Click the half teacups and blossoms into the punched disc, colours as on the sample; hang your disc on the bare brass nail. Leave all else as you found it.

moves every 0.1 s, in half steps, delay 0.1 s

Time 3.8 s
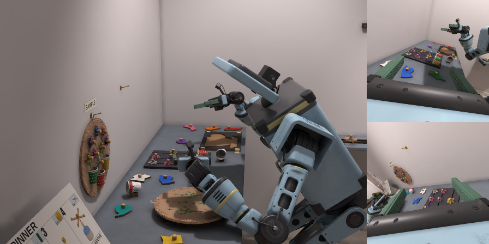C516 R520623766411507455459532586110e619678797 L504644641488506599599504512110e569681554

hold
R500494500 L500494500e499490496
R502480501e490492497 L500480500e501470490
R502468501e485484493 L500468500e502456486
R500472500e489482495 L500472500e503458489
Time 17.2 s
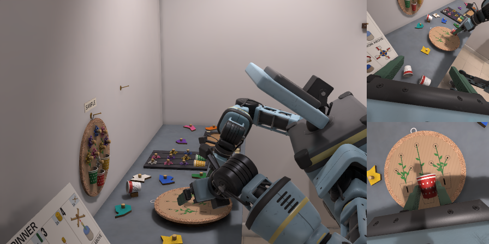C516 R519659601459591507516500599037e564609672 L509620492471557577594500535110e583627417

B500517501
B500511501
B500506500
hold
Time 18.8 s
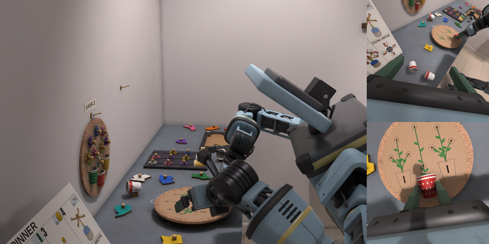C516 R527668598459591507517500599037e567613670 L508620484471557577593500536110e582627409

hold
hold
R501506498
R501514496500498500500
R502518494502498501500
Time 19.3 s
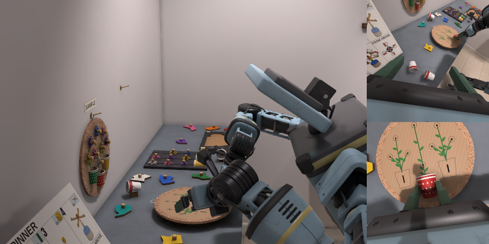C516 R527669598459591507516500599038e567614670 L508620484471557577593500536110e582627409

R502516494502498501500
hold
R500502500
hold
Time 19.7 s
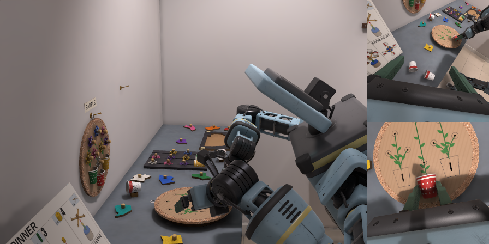C516 R527672597458591507515499599038e566615669 L508620484471557577593500536110e582627409

hold
R500504500
R500512500
R500516500
R500516500
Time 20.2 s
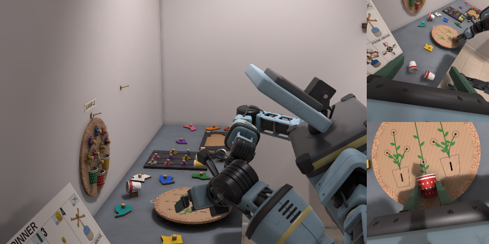C516 R527673597458591507515499599038e566616669 L508620484471557577593500536110e582627409

R500514500
R500518500501500498500
R498514499
R500516500
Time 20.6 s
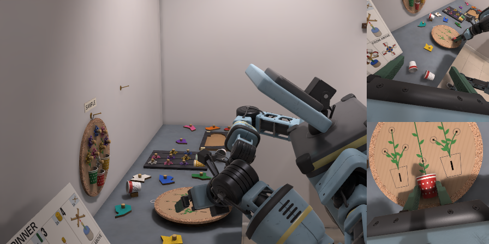C516 R527675597458590507515499599038e565617668 L508620484471557577593500536110e582627409

R500518500
R500520500
hold
R500520500
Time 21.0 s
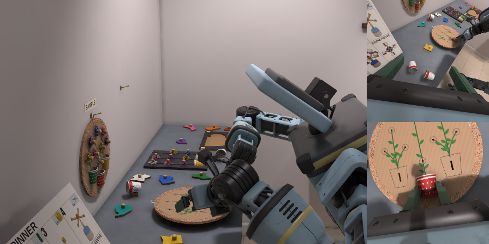C516 R527675597457590508515499599038e565617668 L508620484471557577593500536110e582627409

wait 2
R500512500
R500504500
R500500500
R500500500499500498514
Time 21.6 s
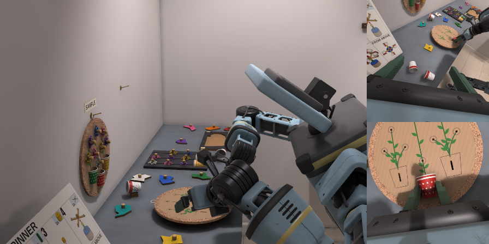C516 R527675597458591507515499599038e565616668 L508620484471557577593500536110e582627409

hold
R498500499500500500500
hold
R500498500
R500484500
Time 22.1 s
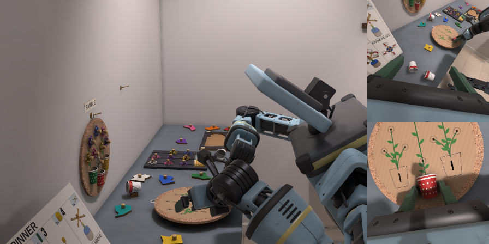C516 R527675597459591507515499599052e565616668 L508620484471557577593500536110e582627409

R500466500
R501442504e508474507
R503426511
R504430537
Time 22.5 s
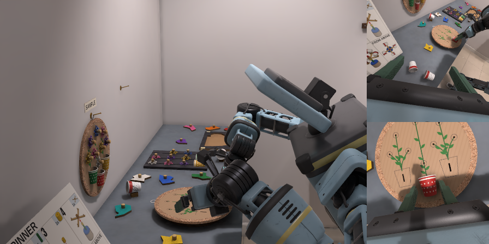C516 R527668597459591507515499599052e566612669 L508620484471557577593500536110e581627409

R506444564500500500506
R508464584498498499500e577496563
R510480593e585510563
R509494588e580518553
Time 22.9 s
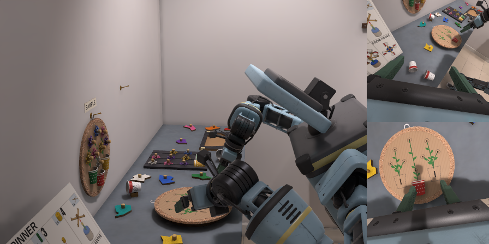C516 R528655610459591506515500599058e578607679 L508620484471557577593500535110e581628409

R508498578501500498500e571516542
R506502558e552512528
R503500539e535506517
R501500519e517502507
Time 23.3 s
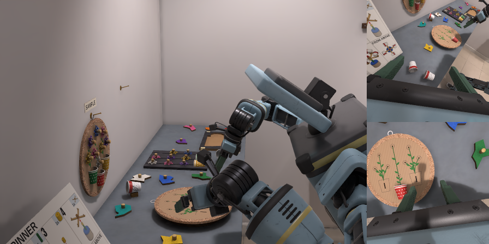C516 R530655626459591506514500599058e594610688 L508620484471557577593500536110e582627409

R500500506e504502501
hold
hold
B500498500
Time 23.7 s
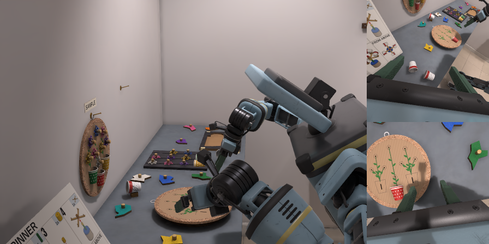C516 R530655629460591506514500599058e596611689 L508620484471557577593500536110e582627409

B500495500
B500490500
B500484500
B500479500
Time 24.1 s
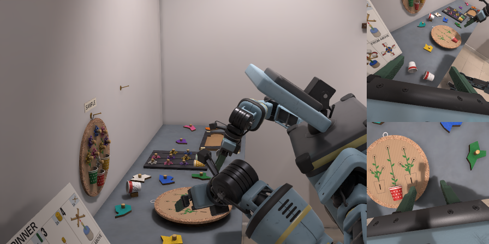C516 R531654631460591506514500599058e596611692 L508620486471557577593499536110e582627411

B500475499
B500471499
B500468500
B501466500
